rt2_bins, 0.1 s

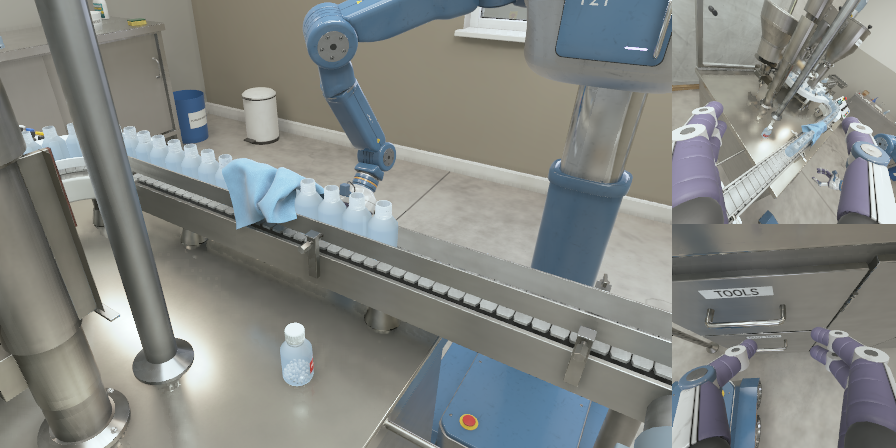R 318 -432 223, 71 0 -71, 0 -100 0, 59, tips 0 -39 145, 12 37 147, -12 37 147. L 563 81 785, 57 -77 -29, -65 -64 41, 126, tips 0 75 145, 12 -74 147, -12 -74 147. Camera 1087 100 849, -70 -49 -52, -56 83 -2

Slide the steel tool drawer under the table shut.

1 128 128 128 128 128 128 134 128 128 128 128 128 128 128 128 128 128 128 128 128 128 128 0 128 128 128 128 128 128 128 128 128
